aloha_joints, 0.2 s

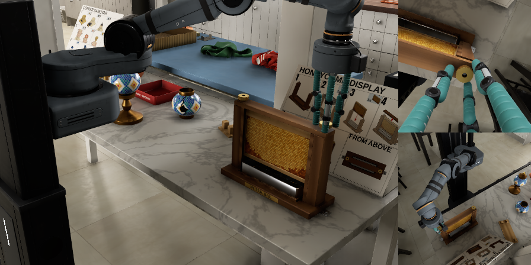R joints 16 40 58 40 -29 97 34, 494 -454 989, 0 0 -100, 87 -49 0, 39. Torso joints 788. Base. Camera -420 -992 1424, 61 67 -42, 74 -67 1
[0.274, 0.696, 1.021, 0.705, -0.514, 1.697, 0.591, 0.30, 0.788, 0.000, 0.000, 0.000]

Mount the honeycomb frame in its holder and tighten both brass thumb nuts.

[0.332, 0.624, 0.983, 0.783, -0.491, 1.645, 0.156, 0.30, 0.788, 0.000, 0.000, 0.000]
